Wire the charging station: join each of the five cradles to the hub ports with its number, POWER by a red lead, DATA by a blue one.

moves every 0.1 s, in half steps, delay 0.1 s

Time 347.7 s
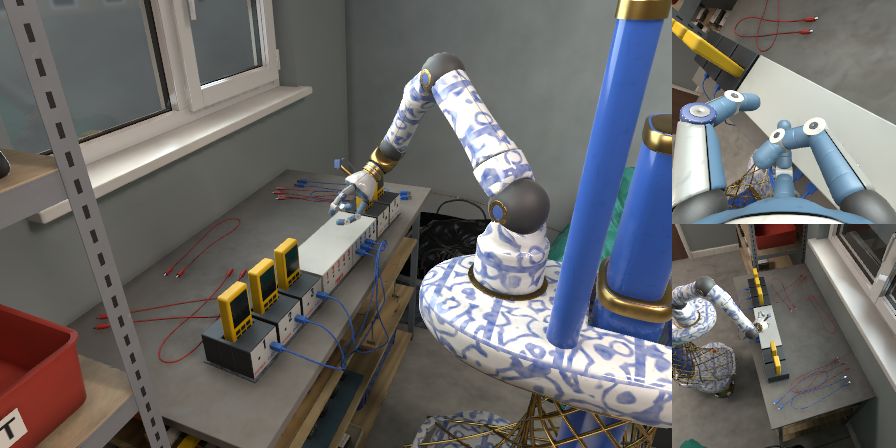C528 R493649549436566461521564574035t500462642i482490595m485509646e555554518

R440510599546496486500
R440520599546496486500
R444530598548496488500
R450544596549496490500
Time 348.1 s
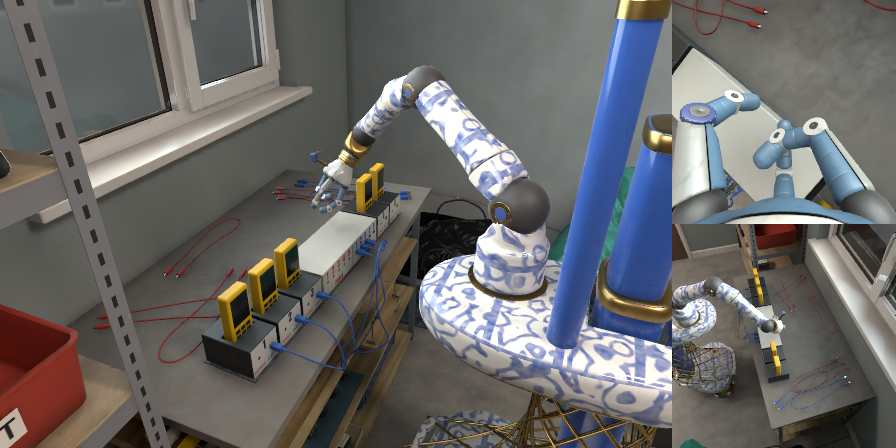C528 R480652571445582483521534592035t500462642i482490595m485509646e544563519

R458556589547498491500
R469558574540498492500
R479552555532500494500
R489542539525500495500
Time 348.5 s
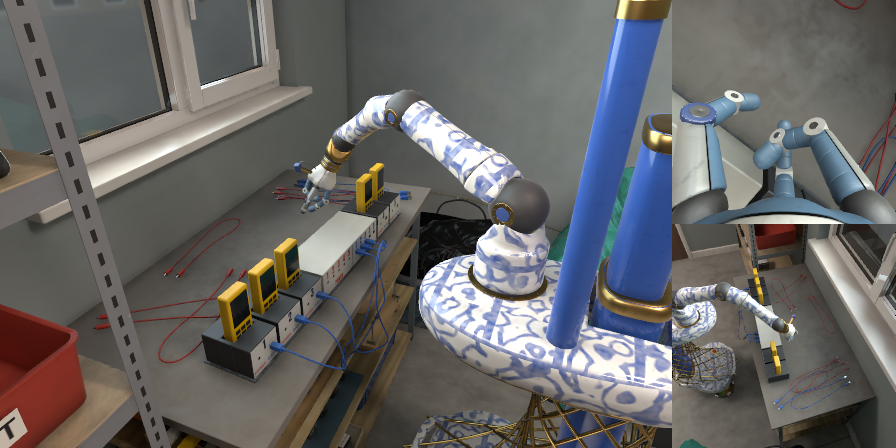C528 R472663590451587507520503598035t500462642i482490595m485509646e537576520

R494532526519500497500
R496518514
hold
hold
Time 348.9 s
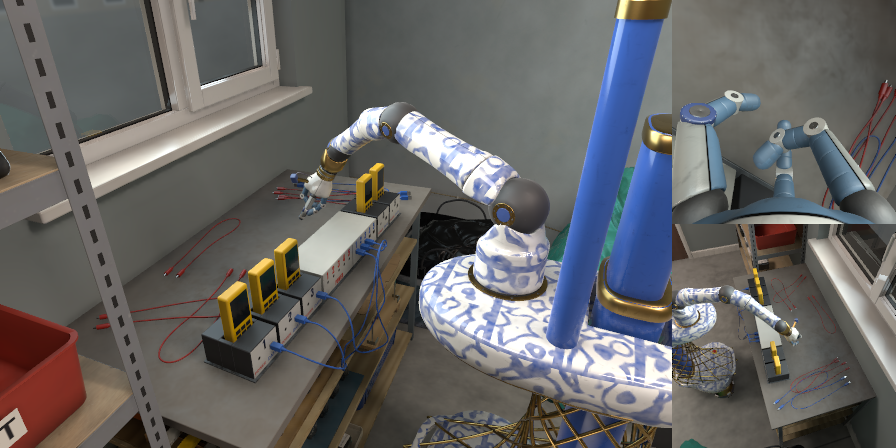C528 R470669595452586516520493598035t500462642i482490595m485509646e536579521

hold
B501498500
B505491500
B510482500
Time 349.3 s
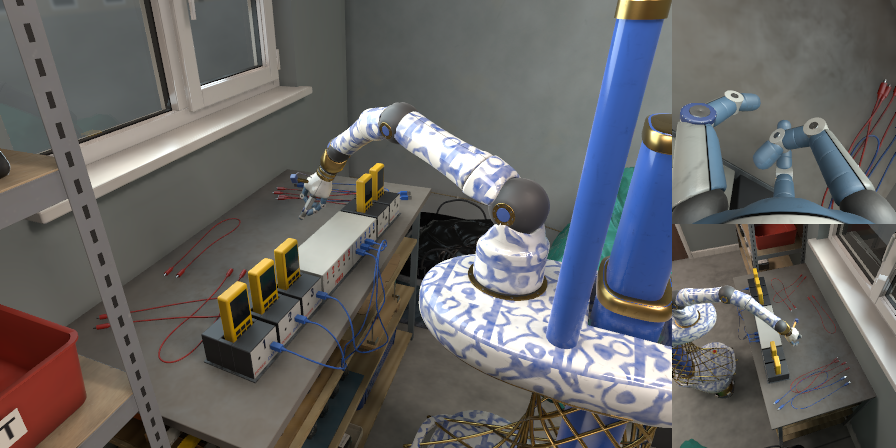C528 R470668596452586517520492598035t500462642i482490595m485509646e536579522

B514473500
B518465500
B522458500
B526451500
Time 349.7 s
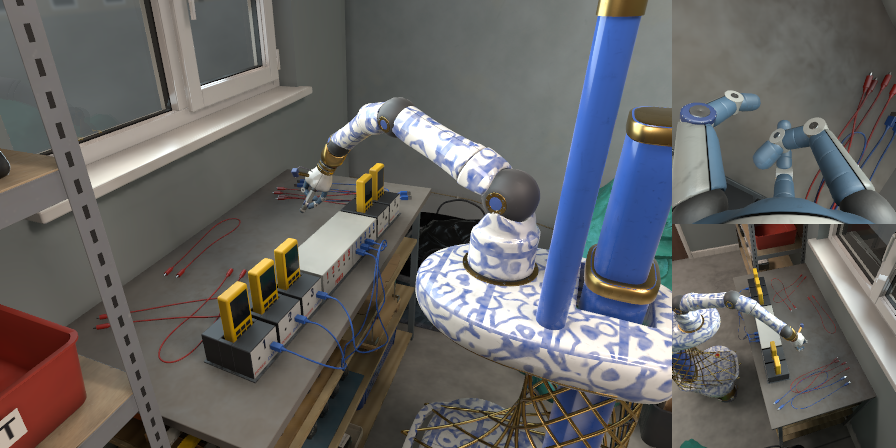C528 R470669613452586517520492598035t500462642i482490595m485509646e536579539

B529446500
B531443500
B531442500
B531441501
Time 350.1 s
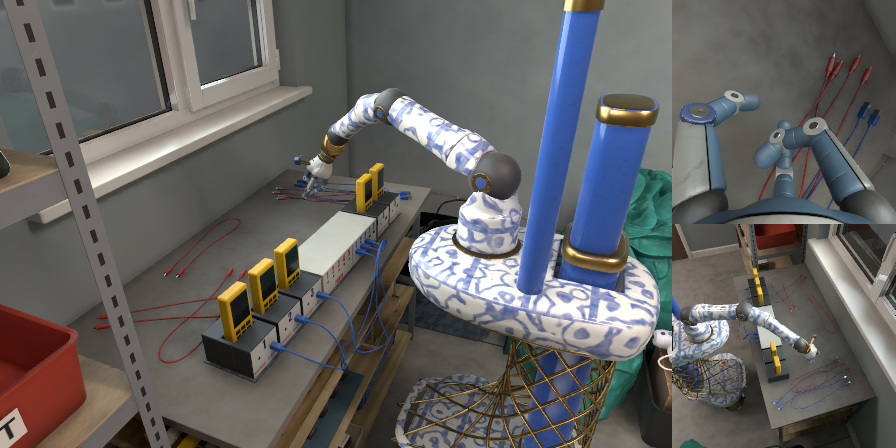C528 R470669641452586516520492598035t500462642i482490595m485509646e535579567

B531442501
B529445500
B527450500
B524455500
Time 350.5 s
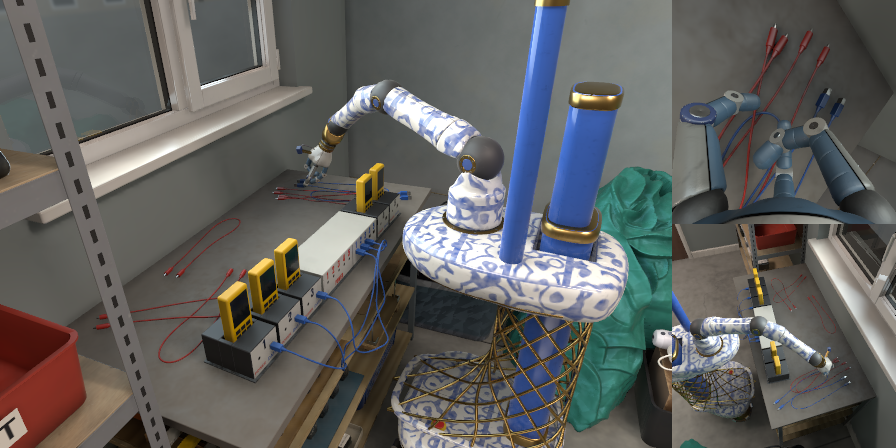C528 R470669668452586516520493598035t500462642i482490595m485509646e535579594

B520462500
B516470500
B512478500
B507487500
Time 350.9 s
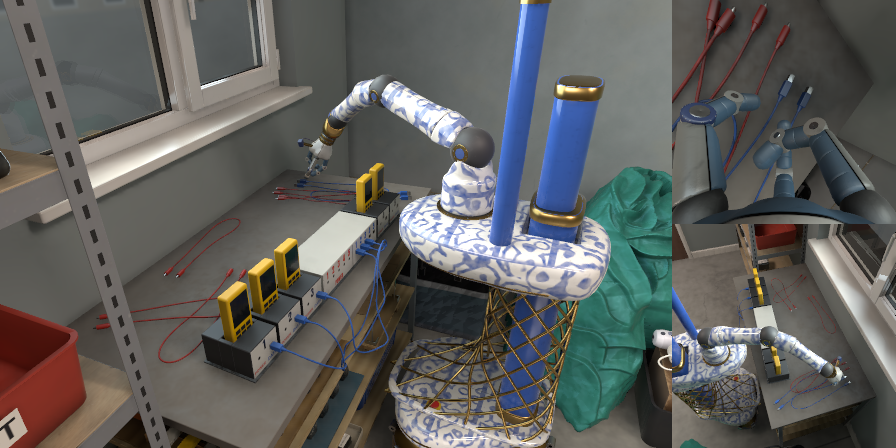C528 R470669683452586516520493598035t500462642i482490595m485509646e535579610

hold
hold
hold
hold
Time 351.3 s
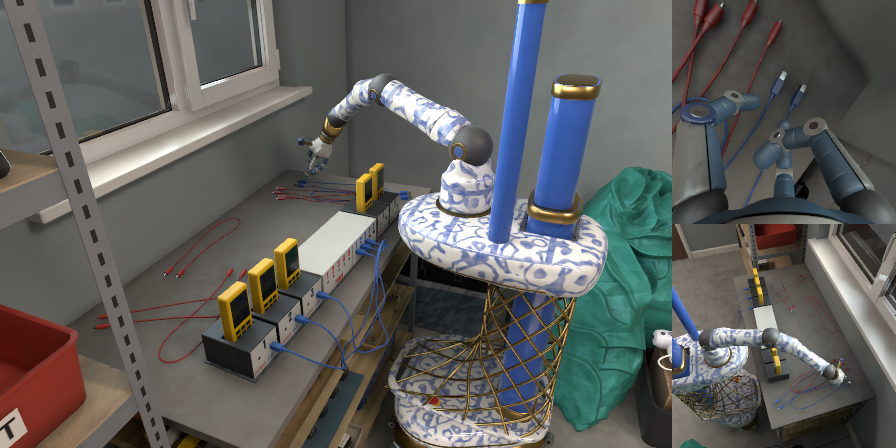C528 R470669684452586516520492598035t500462642i482490595m485509646e535579611

hold
hold
Rm511493498
hold
hold
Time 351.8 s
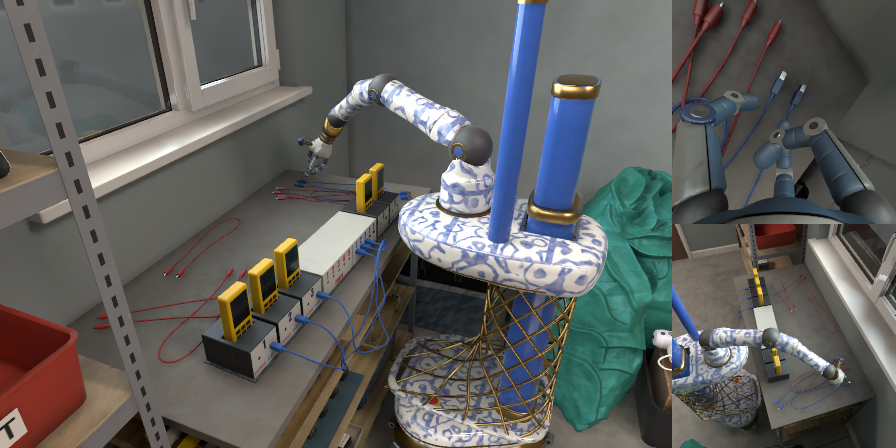C528 R470669685452586516520492598031t500462642i482490595m489506646e535579611

hold
hold
hold
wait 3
R487512503
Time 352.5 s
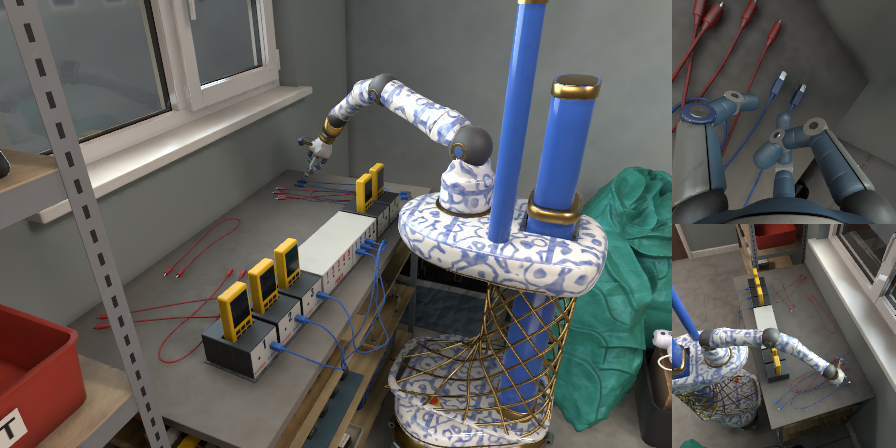C528 R470669685452586516520492598026t500462642i482490595m496502644e535579611

R472526508500502500500
R467538510
R471540509503502500500
R480536504
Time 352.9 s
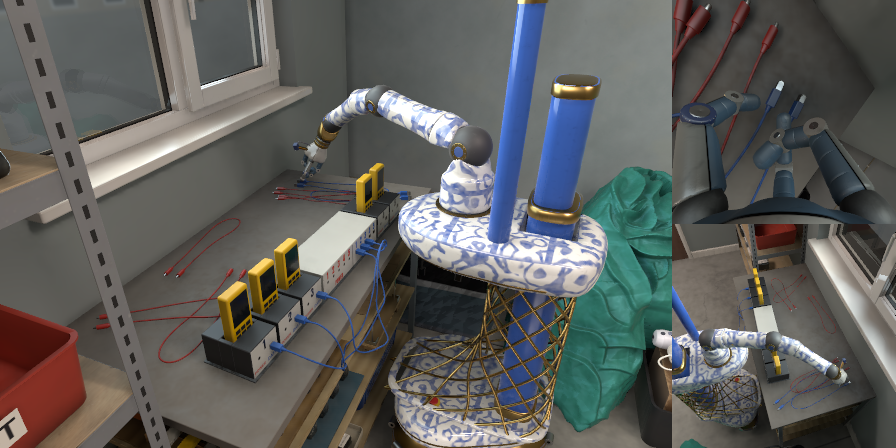C528 R463676687453587517521492597026t500462642i482490595m496502644e532591612

R490530501
R497522500
R500516500
R501512502
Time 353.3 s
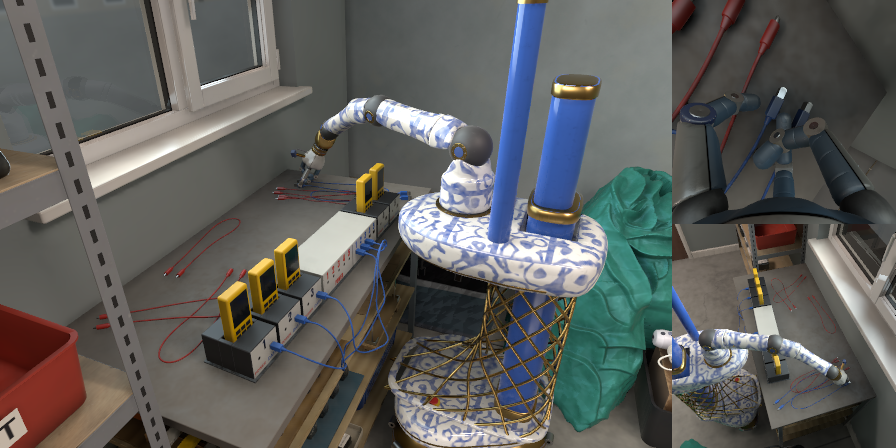C528 R462681687453586518521492597026t500462642i482490595m496502644e532596612

R501508502
R500504500
Rt500502498
Rt500502497
hold
Rt500501499
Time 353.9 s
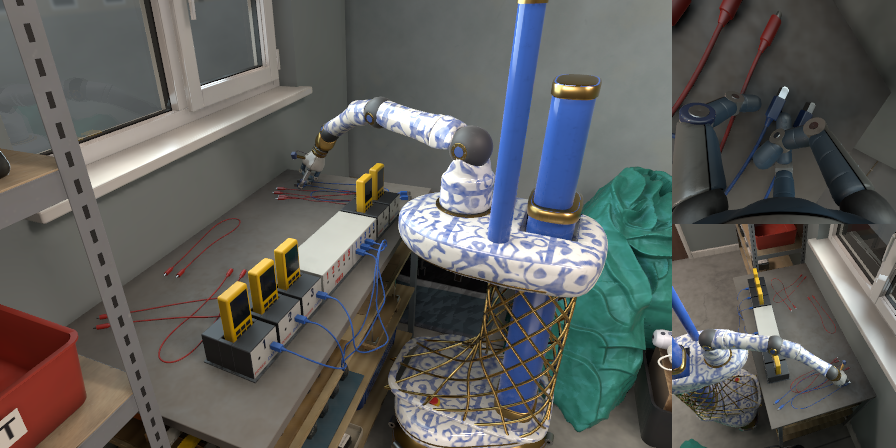C528 R462682687453586518521492597024t500464639i482490595m497502644e532596612

R498500501498502501500
R498498501m499501500
hold
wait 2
Rt500519500
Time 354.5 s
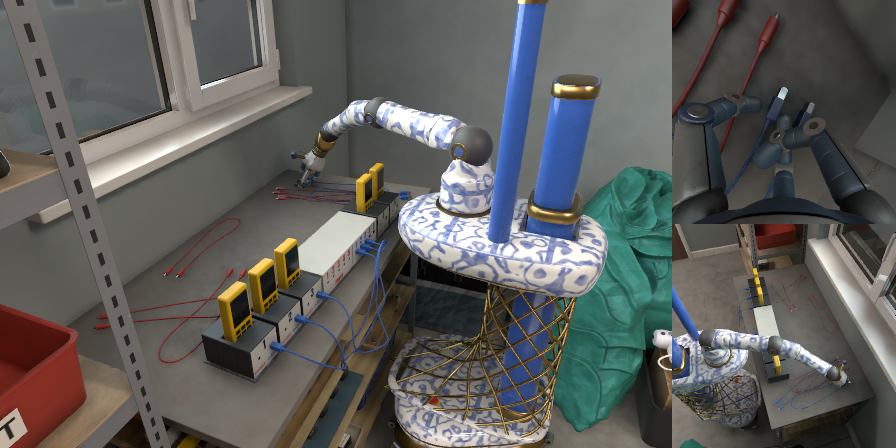C528 R462682687452586518522492597025t500465639i482490595m496503644e532597613

Rt500513504m501500500
Rt500513504
Rt500515501m501499500
Rt500518498m501497500
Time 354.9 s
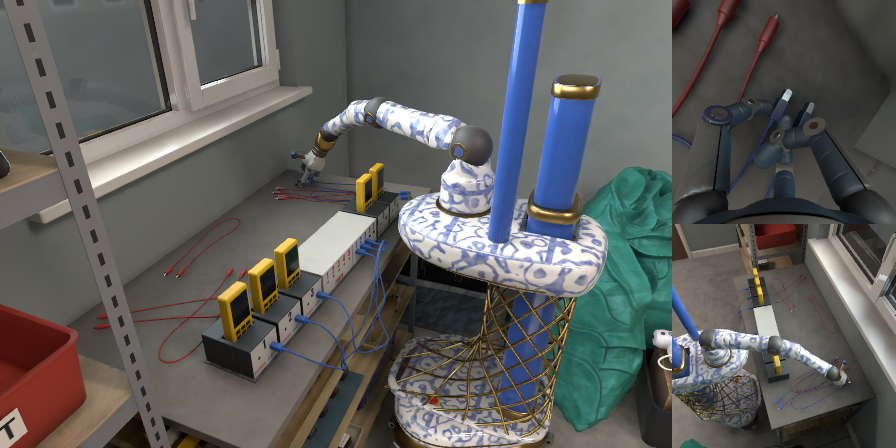C528 R462682687452586518522492597015t500481644i482490595m496505645e532597613

Rt500522493m501494499
Rt500525487m501488496
Rt500525486m502482493
Rt500524486m506480491
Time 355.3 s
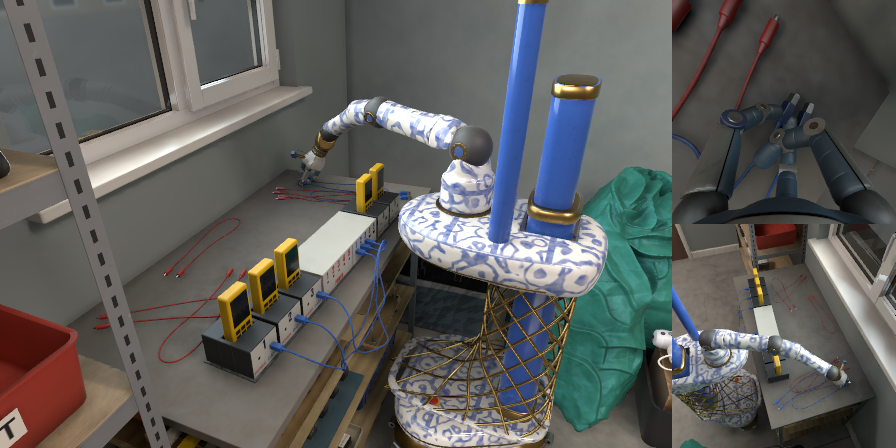C528 R462682687452586518522492597012t500492643i482490595m495513647e532596613

Rt500521487m510477489
hold
hold
hold
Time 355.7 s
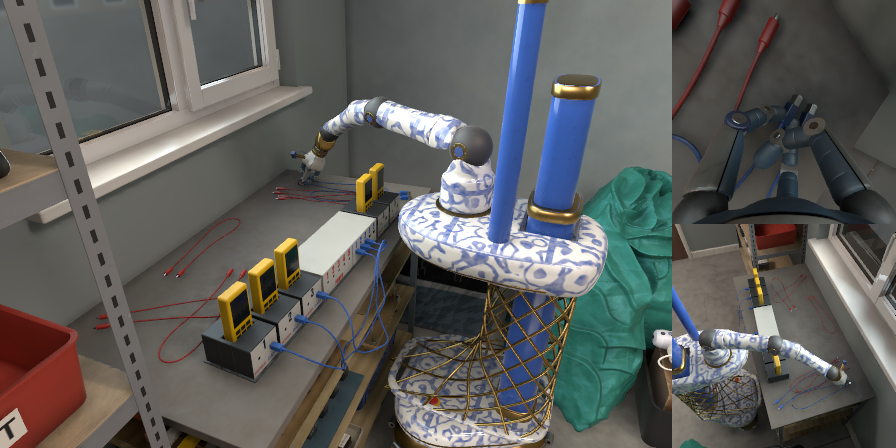C528 R462682687452586518522492597012t500494643i482490595m495515646e532596613

hold
hold
R500482500
R500462500
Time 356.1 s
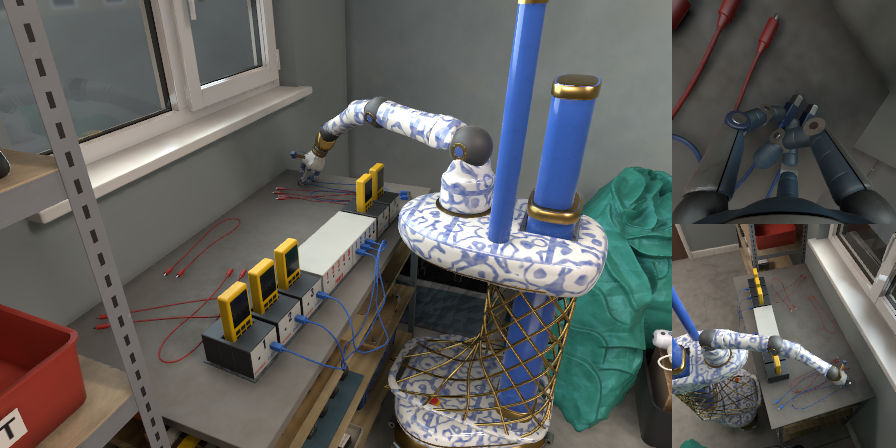C528 R462681687452586518522492597012t500494643i482490595m495515647e532595612

R500446500
R500444500
R499452498
R499466498
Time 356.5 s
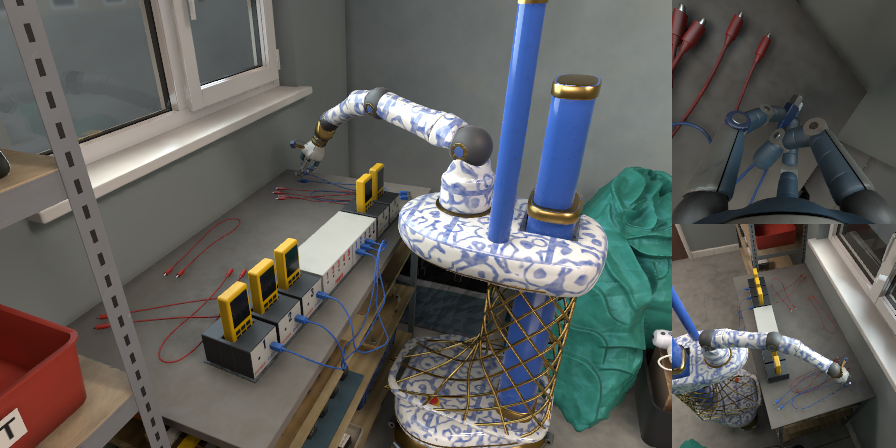C528 R462670687452586518522492597012t500494643i482490595m495515647e532588611

R500482500
hold
R500498500
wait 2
B494504500
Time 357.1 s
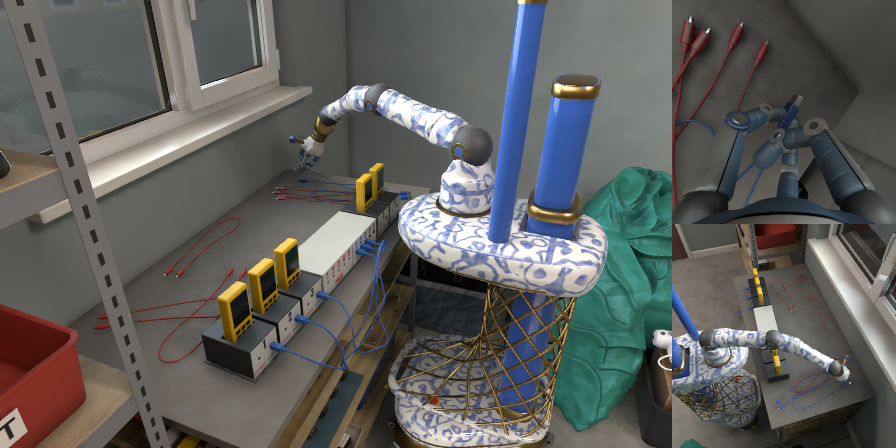C528 R462667687452586518522492597012t500494643i482490595m495515647e532586611

B484510500
B474516500
B466521500
B461524500
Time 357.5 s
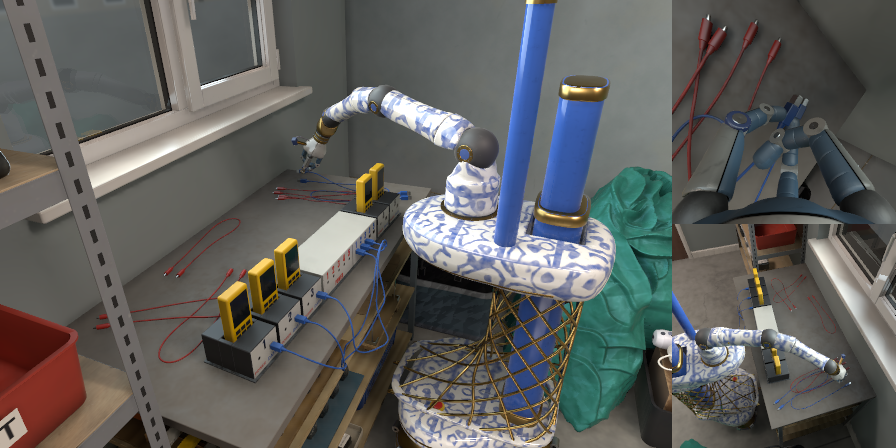C528 R467667679452586517522492597012t500494643i482490595m495515647e538586600

B459525500
B461524501
B466521501
B473517500
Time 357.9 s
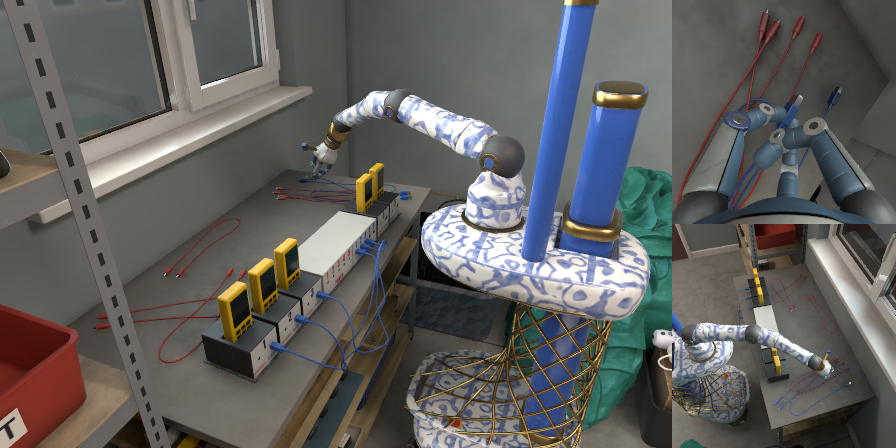C528 R477667661452586518522492597012t500494643i482490595m495515647e548586583

B483511500
hold
hold
hold
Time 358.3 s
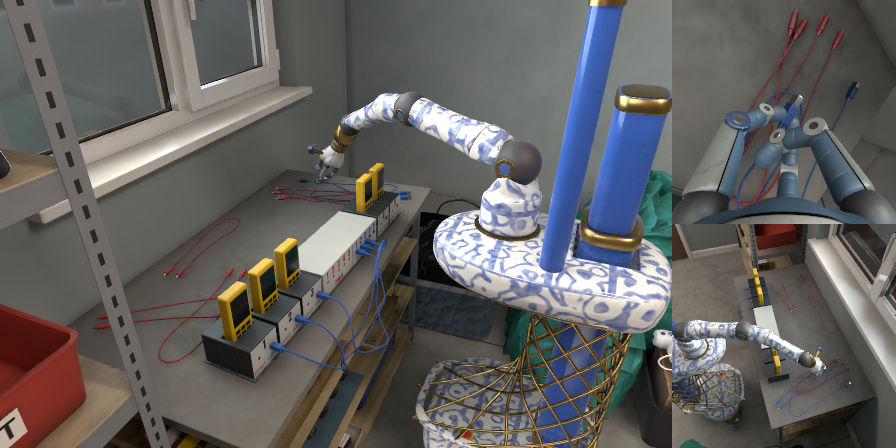C528 R480667655452586518522492597012t500494643i482490595m495515647e551586579

hold
hold
hold
hold
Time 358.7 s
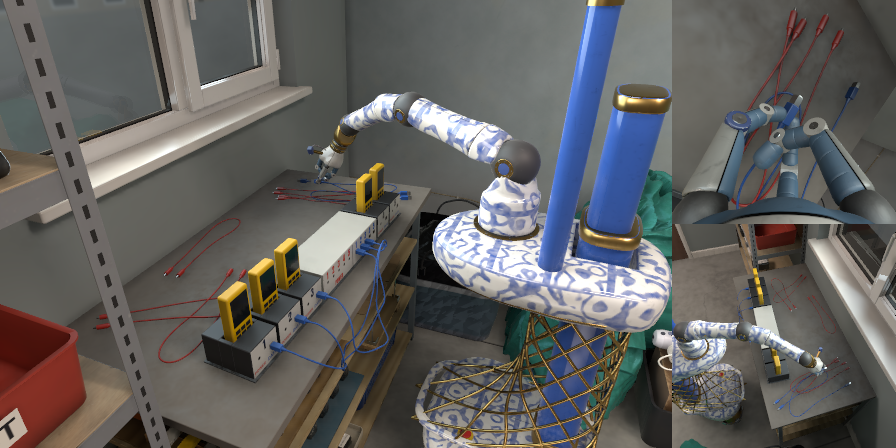C528 R480667655452586517522492597012t500494643i482490595m495515647e551586579

R528496499493500501500
R560492499486502502500
R588484495478502505500
R607480490472502508500
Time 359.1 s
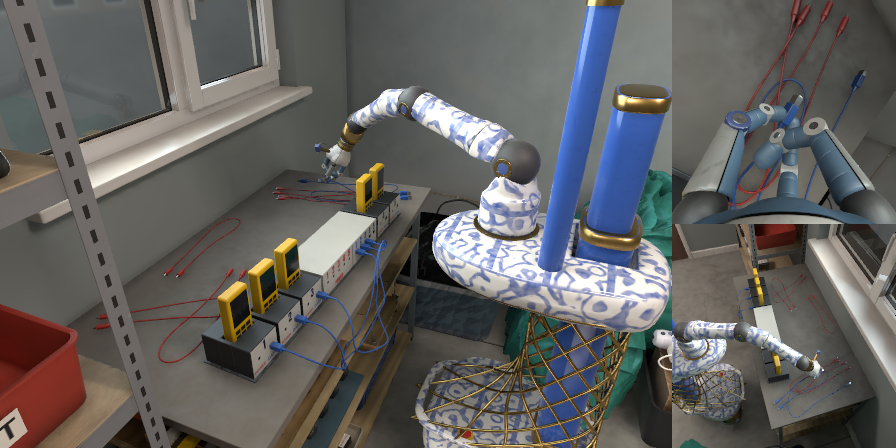C528 R492666654451586510523502597012t500494643i482490595m495515647e557580582

R621480488468504509500
R626480487465504509500
R629480484465502509500
R629482481467502510500
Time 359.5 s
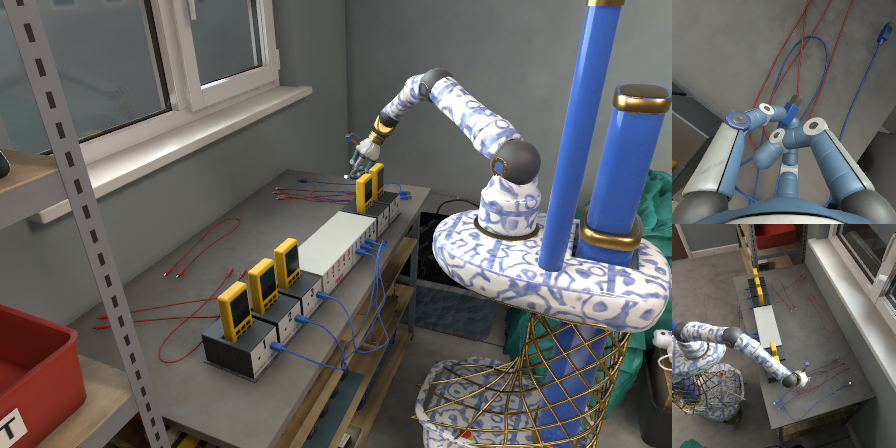C528 R518662650445583492525526593012t500494643i482490595m495515647e574571588

R627482473467502510500
R626484463467502510500
R620490450471502509500
R614494436474502509500e555476500
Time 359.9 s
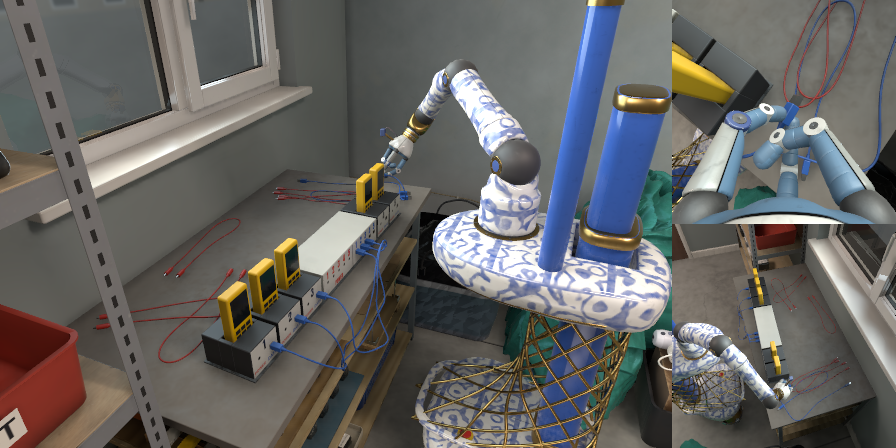C528 R545658642438574476524548584012t500494643i482490595m495515647e590566590

R604496421475502508500
R593498409475502508500
R579498398477502507500
R562500388478502508500
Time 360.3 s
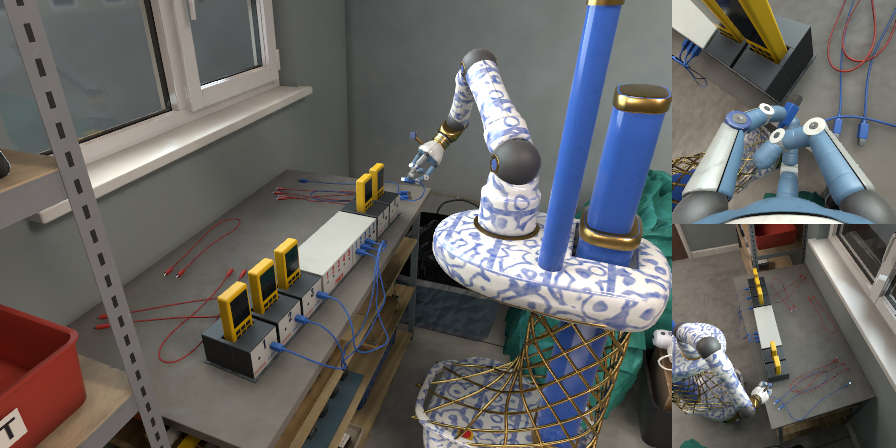C528 R564658622432565466523563574012t500494643i482490595m495515647e600559588

R535500378480500507500
R510500373480500507500
R484500374482500507500
R467502376482500507500
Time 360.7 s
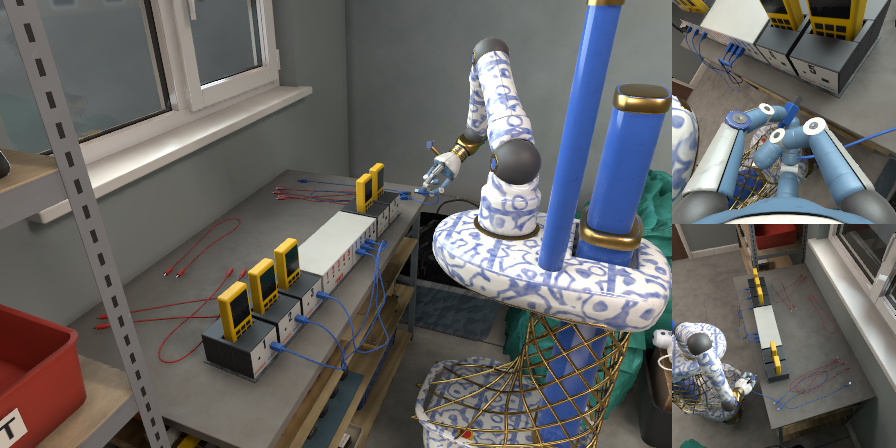C528 R567658595428556459520573565012t500495643i482490595m495515647e603552583

R455504377482500507500
R448508381481502508500
R440518388477502510500
R431528396471504512500
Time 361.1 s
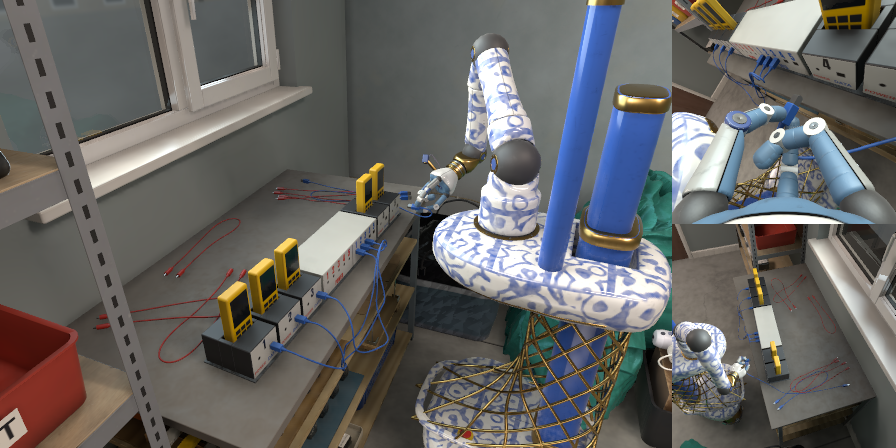C528 R556659569424545454516583554012t500495643i482490595m495515647e601552583

R427540412466504516500
R432548430466506519500
R441546450469506516500
R454538468476504512500
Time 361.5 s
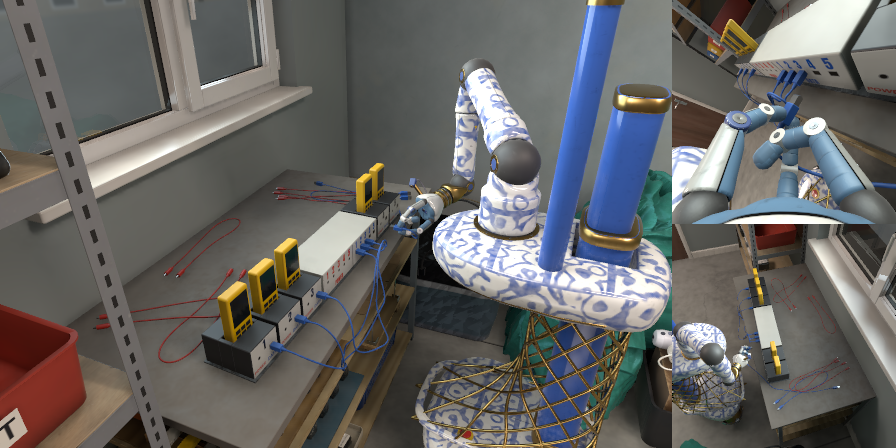C528 R541668554417523448506595532012t500495643i482490595m495515647e598573595

R464526489485502507500
R473516505
R479508510
R484502509
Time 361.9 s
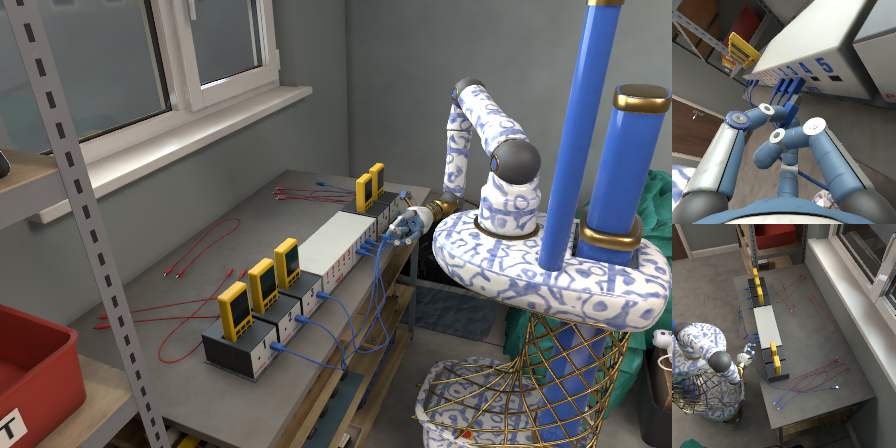C528 R534672554417516447503597525012t500495643i482490595m495515647e595582597

hold
hold
R500498500
hold
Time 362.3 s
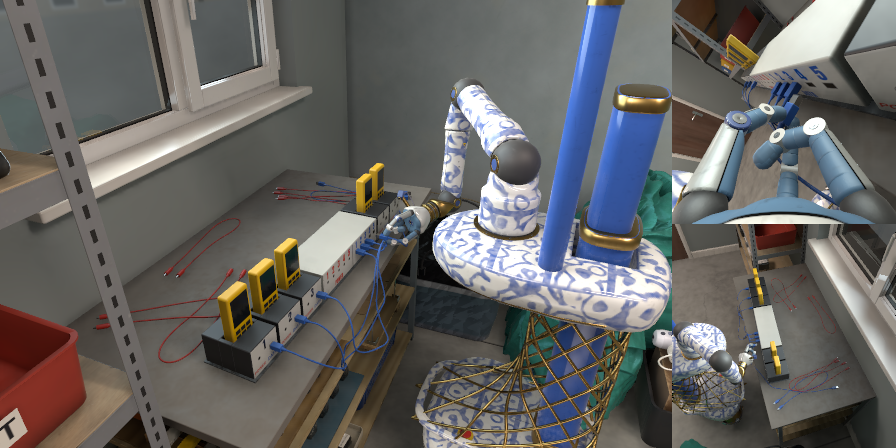C528 R533672554416517448503597526012t500495643i482490595m495515647e594582597

R497502500
R493508501502502499500
R487512503503502497500
R485508505
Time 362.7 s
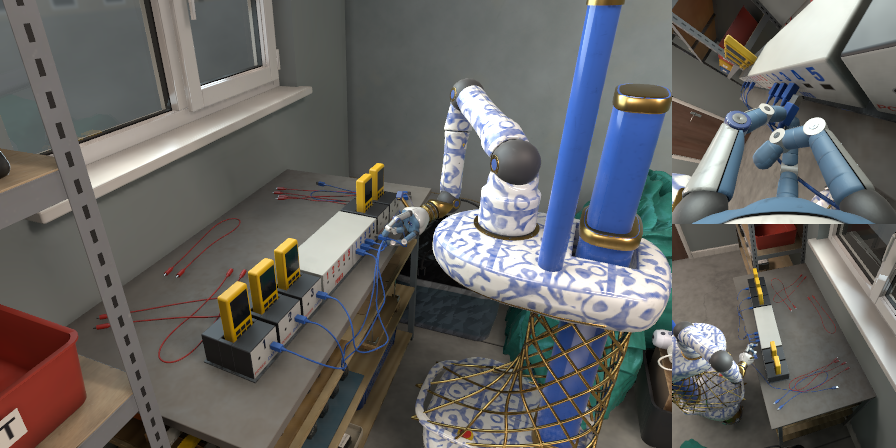C528 R532673555416518448504596527012t500495643i482490595m495515647e593582597

R488502505
R493500504
R494500502
hold
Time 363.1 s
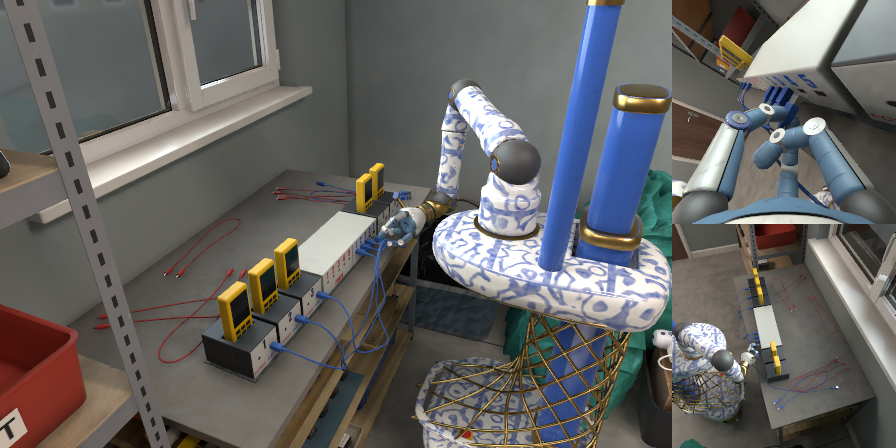C528 R530674555416518449504596527012t500495643i482490595m495515647e592583597

hold
hold
R497498503
R493500504499498498500
R491500505
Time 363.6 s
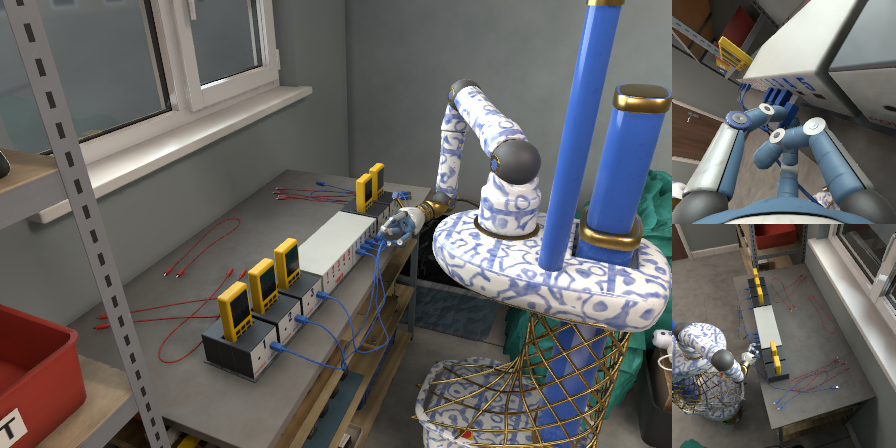C528 R529674556417519448505596527012t500495643i482490595m495515647e592582597

R493500504
R493500504
R493500504
hold
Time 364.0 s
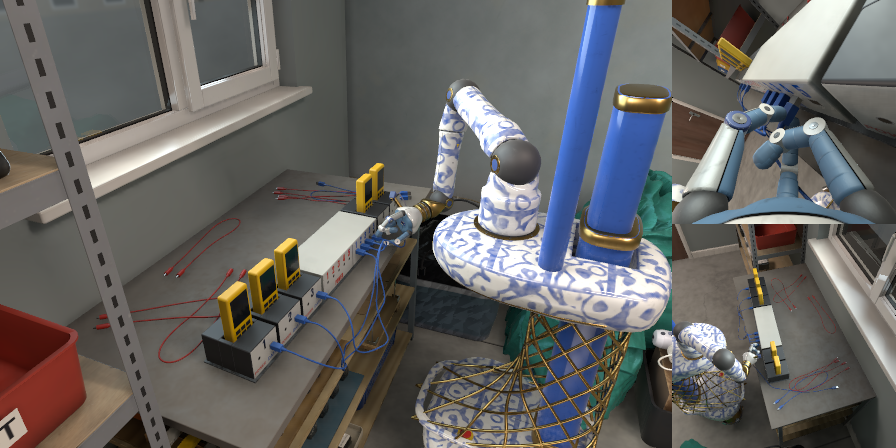C528 R527674557417519448505596526012t500495643i482490595m495515647e591582597

hold
hold
R494500502504500502500
R493500504505500503500
R493502504505500503500
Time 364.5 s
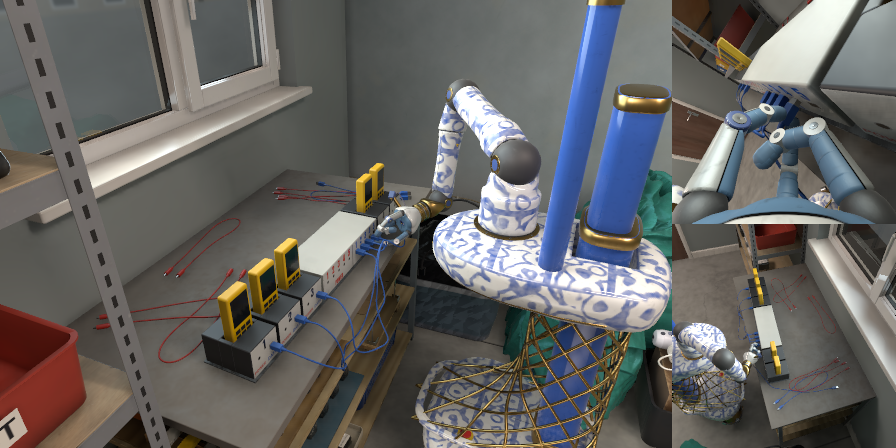C528 R527674557417519448504596528012t500495643i482490595m495515647e591582597

R491502505507500505500
R490502503507500505500
R490500503505500503500
R488500505505500503500
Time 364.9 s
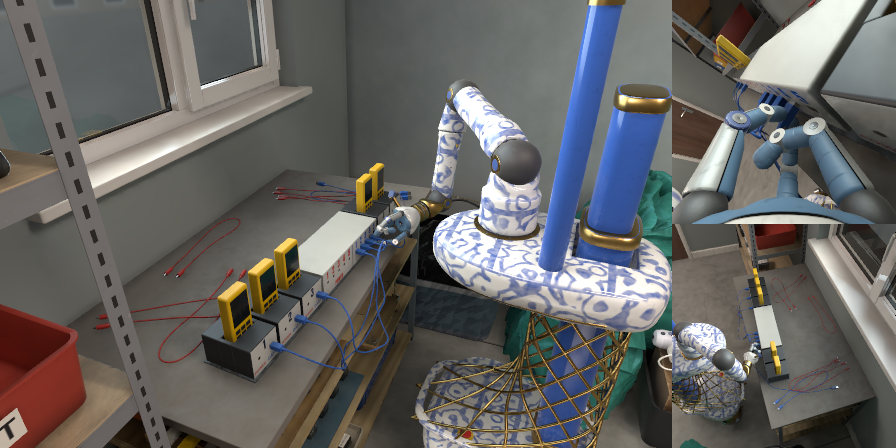C528 R526674557417519448501595532012t500495643i482490595m494515647e591583597

R488502505
R491502502501500502500
hold
hold
R489500502503500500500
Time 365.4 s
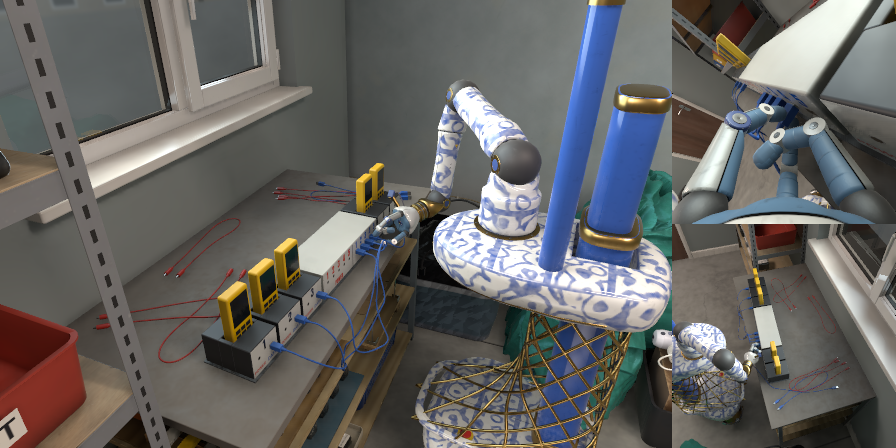C528 R526674558417518448500594534012t500495643i482490595m494515647e590583597

R489500502504500502500
R487500503
R487500503
hold
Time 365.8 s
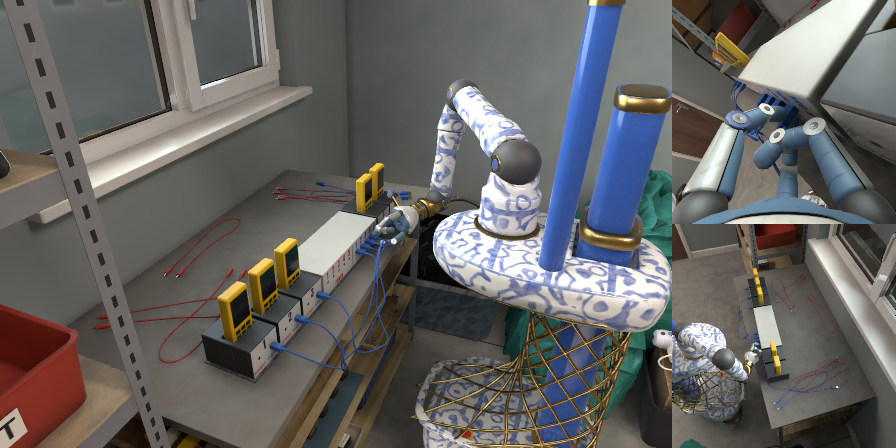C528 R525674558417519448499594535013t500495643i482490595m493515647e590583597

hold
hold
R487502503
R485502505
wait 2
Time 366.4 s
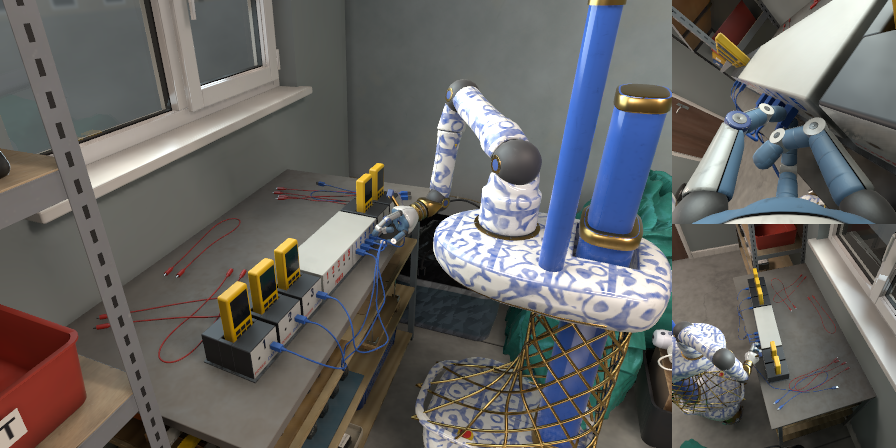C528 R525674558417519448499594535013t500494643i482490595m493515647e590583597

R494500500492504494500
R500498497484506487500
R502498496487504490500
hold
